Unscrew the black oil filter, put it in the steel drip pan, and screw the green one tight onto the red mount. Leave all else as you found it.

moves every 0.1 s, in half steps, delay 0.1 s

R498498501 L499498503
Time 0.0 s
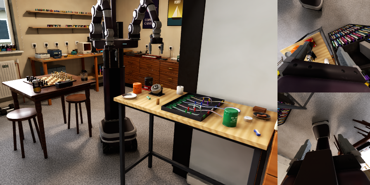C517 R437570700499600501404500474094e425447718 L538553694501600500597500526094e515445736

B503498501
B512494504
R498500501 B524489508
B536484512
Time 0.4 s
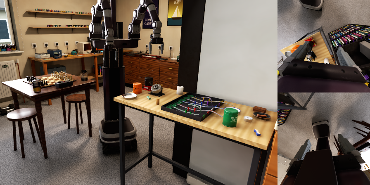C517 R437569697499600500404499473094e425447715 L539553693500600500596500527094e515446734

B545479515
B553476517
B557474519
L498498501 B559473520
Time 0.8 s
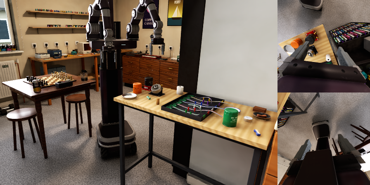C517 R437570678499600501405499469094e425447695 L539553677500600500595500530094e514446718

B557474519
B554476518
B547479516
B538482513
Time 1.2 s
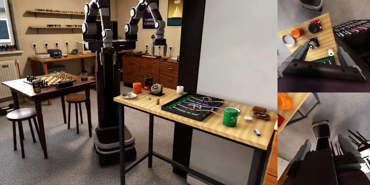C517 R440570649499600501407500463094e426447668 L541553654500600500593499536094e513445696

B527487509
B515493505
B505496502
B502491504
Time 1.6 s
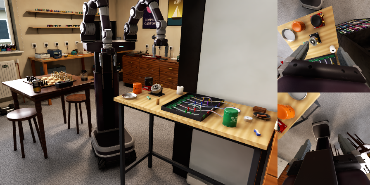C517 R441570638499600501408500461094e427446655 L542553645500600501592499538094e514445685

B503482508
B507472513
B510463517
B512454521
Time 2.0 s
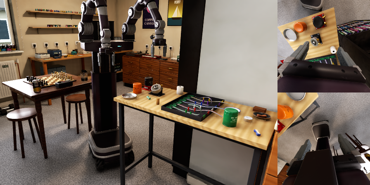C517 R438569636499600500409499459094e423447650 L539553646500600500591500540094e509445682

B513447524
B515441527
B517437529
B518433531
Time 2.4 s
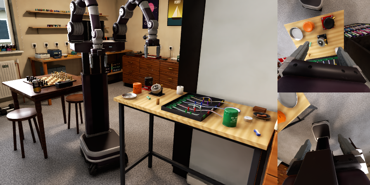C517 R424570620499600500412499452094e411447636 L524553637500600500588500547094e494445674

B518432531
B518432531
B518434531
B517436530
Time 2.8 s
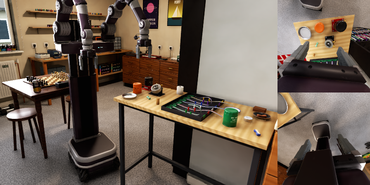C517 R412570603499600501416500445094e396447616 L511553628500600500584500554094e476446661

B516441527
B514447524
B512454522
B510462518
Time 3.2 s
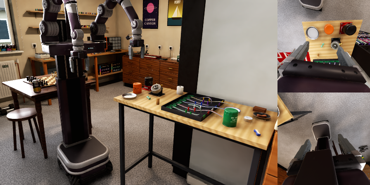C517 R401570583499600501422500438094e385447597 L496553617500600500579499562094e460445649

B508471513
B505480509
B502490505
hold
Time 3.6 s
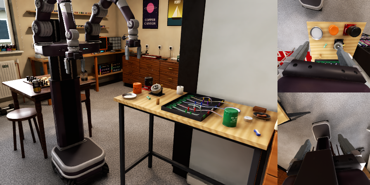C517 R397570575499600501424500435094e380447587 L491553613501600501576499565094e453445642

hold
hold
hold
hold
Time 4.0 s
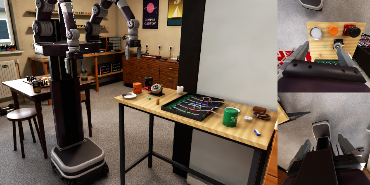C517 R397570576499600500424499435094e379447587 L492553614500600500576500565094e452445641

hold
hold
hold
L506508513500514500500
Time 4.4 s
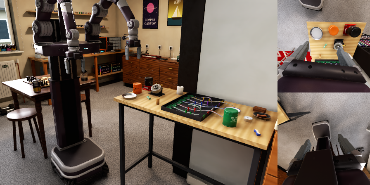C517 R397570575499600500424500435094e379447587 L491553613500600500576500565094e452445641

L515518526500534500500
L532534545500560500500
L546548563499584498500
L551558574500598500500
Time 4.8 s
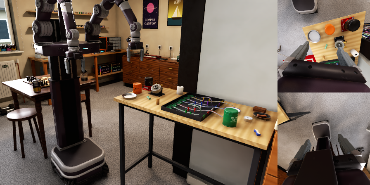C517 R397570575499600500424500435094e379447587 L495557618500600500590500544094e456448643

L555560579499604498500
L556560580499606498500
L556560580499606498500
L555562579501606497500
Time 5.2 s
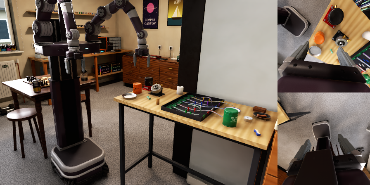C517 R397570576499600500424500435094e379447587 L508572637499600500593501462094e468457650

L555560579500604496500
L554558575498600496500
L550554570499594498500
L536540554501572497500
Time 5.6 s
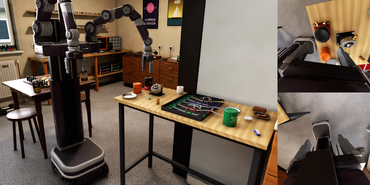C517 R397570576499600500424500435094e379447587 L520585653499600499542500409094e478470659

L522524536501548497500
L510510518501524497500
L501502506
hold
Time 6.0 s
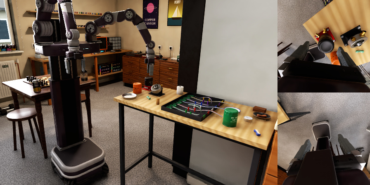C517 R397570576499600500424499435094e379447586 L524590660499600500513500401094e482478664

hold
hold
hold
L497496499
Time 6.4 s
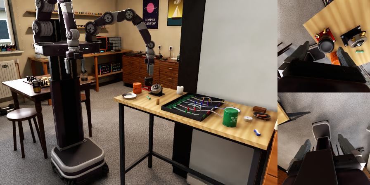C517 R397570576499600500424499435094e379447586 L524590660500600500513500401094e482478664

L496494500
hold
hold
hold
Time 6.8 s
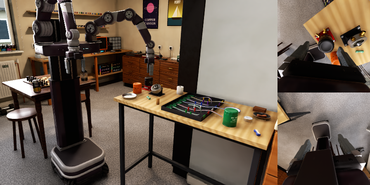C517 R397570576499600500424499435094e379447586 L524590660500600500513500401094e482477664

L494504496500504500500
L490510491500506500500
L487522486499508498500
L487530486499508498500
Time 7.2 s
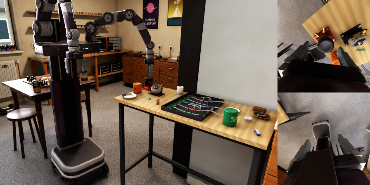C517 R397570576499600500424499435094e379447586 L523592658500600500510500401094e482478664

L490538491500506500500
L495542498
L498542501
L498538501
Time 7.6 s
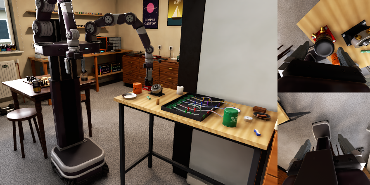C517 R397570576499600500424499435094e379447587 L522601657499600500506500400094e484484662

L496528500
L496518500
hold
hold
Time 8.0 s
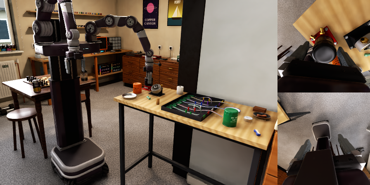C517 R397570576499600500424499435094e379447586 L522607657499600500507500400094e485490662

hold
L498498501499500498460
L498498501500500500460
L498498501500500500460
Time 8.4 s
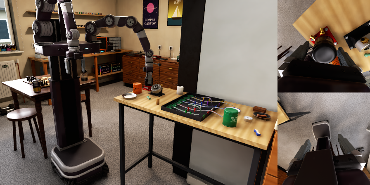C517 R397570576499600500424499435094e379447586 L522607657500600500507500400080e485490662

L497496503500500500460
L497496503500500500490
L497496503500500500490
L497496503500500500490
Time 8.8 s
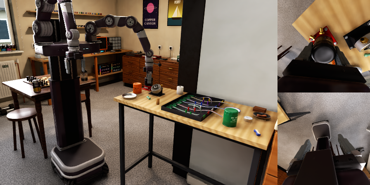C517 R397570575499600500424499435094e379447587 L522607656500600500507500400068e485491662

hold
hold
hold
hold
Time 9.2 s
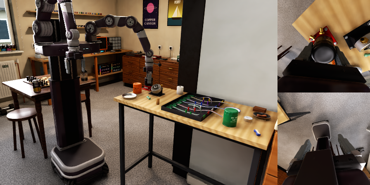C517 R397570575499600500424499435094e379447587 L522607656500600500507500400068e485491662

L497496503500454500500
L497496503500408500500
L497496503500382500500
L498498505502378499500
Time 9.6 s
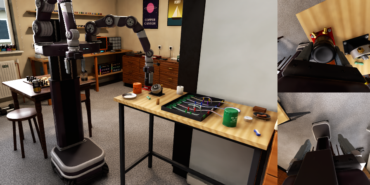C517 R397570575499600500424499435094e379447587 L522607656500600499534500406069e485490662

L497498503502378499500
L497498503500378500500
L497498503498376501500
L497496503500376500500
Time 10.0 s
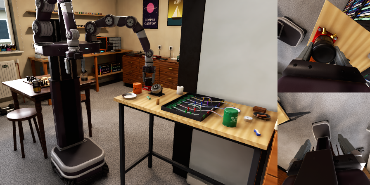C517 R397570575499600500424499435094e379447587 L522607656500600500593500462069e485490662

L497496503500380500500
L497496503500382500500
L497496503500384500500
L497496503500384500500
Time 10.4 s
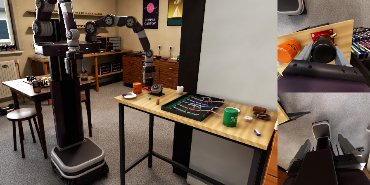C517 R397570575499600500424499435094e379447587 L522607656500600500583500555068e484490662

L497496503500384500500
L497496503500386500500
L497496503500386500500
L497496503500384500500
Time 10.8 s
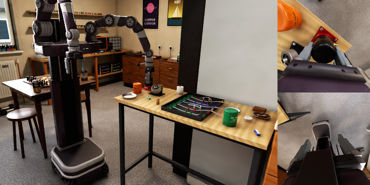C517 R397570575499600500424499435094e379447587 L522607656500600500515500599068e484491662

L497496503500386500500
L497496503500386500500
L497496503500386500500
L497496503500386500500
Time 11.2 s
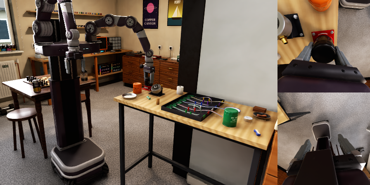C517 R397570575499600500424499435094e379447587 L522607656500600500436500577068e484491662

L497496503500384500500
L497496503500386500500
Re500502500 L497496503501386502500e507498501
L497496503501386502500
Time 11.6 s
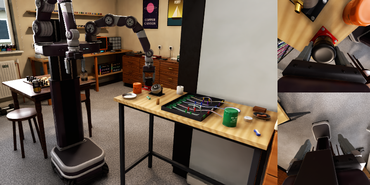C517 R397570575499600500424499435094e379447587 L522607656500600500400500505068e484491662

L497498503500386500500
L497498503500386500500
L497498503500386500500
L497498503500392500500
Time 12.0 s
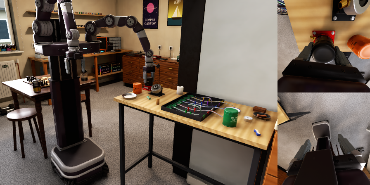C517 R397570575499600500424499435094e379447587 L522606656500600500429500429068e485490662

L497498503500430500500
hold
hold
hold
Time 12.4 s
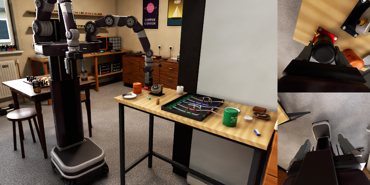C517 R397570575499600500424499435094e379447587 L522606656500600500463500407068e485490662

L497498503498500501521
hold
hold
L498496501500500500500
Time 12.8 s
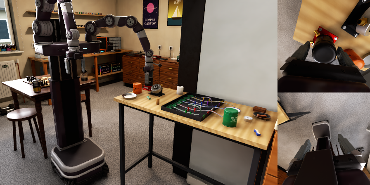C517 R397570576499600500424499435094e379447587 L522607657500600500464500407089e485490662

L497496499500524500500
L497496499500568500500
L497498499500602500500
L498498501499612498500
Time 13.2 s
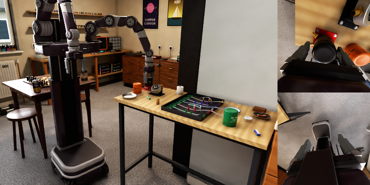C517 R397570575499600500424499435094e379447587 L522606657500600500436500423089e485490662

L496498502499612498500
L496496502500614500500
L497496499500614500500
L497498499500612500500
